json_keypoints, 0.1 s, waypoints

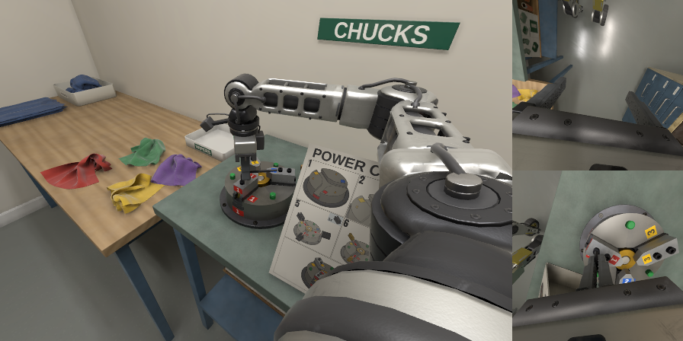R 409 -439 1001, 0 0 -100, 68 -74 0, 5. L 357 188 1307, 0 0 -100, 0 100 0, 110. Base. Head -53 36. Camera 93 -70 1358, 49 -65 -58, -79 -61 0
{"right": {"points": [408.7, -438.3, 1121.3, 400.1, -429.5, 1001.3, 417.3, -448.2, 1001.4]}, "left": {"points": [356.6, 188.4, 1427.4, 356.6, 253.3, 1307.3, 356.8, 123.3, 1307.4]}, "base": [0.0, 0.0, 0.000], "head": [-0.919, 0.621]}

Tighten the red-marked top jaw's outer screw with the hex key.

{"right": {"points": [407.2, -437.9, 1119.3, 402.1, -429.4, 999.3, 413.5, -446.4, 999.3]}, "left": {"points": [357.5, 188.1, 1427.8, 357.4, 253.0, 1307.8, 357.6, 123.0, 1307.9]}, "head": [-0.904, 0.618]}
